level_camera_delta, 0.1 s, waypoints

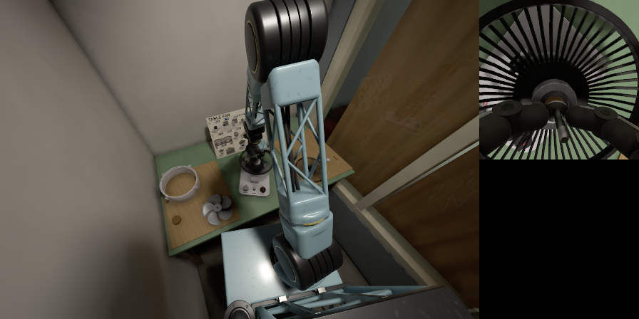R 104 759 608, 14 99 10, 83 -17 54, 15, tips 0 -22 158, 30 110 168, 0 16 161, -30 111 168. Base. Camera 1700, 0 78 62, 100 0 0

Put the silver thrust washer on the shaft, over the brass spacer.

R501500500500500500496t500501499i500500500m500498499r500501499 B500500500
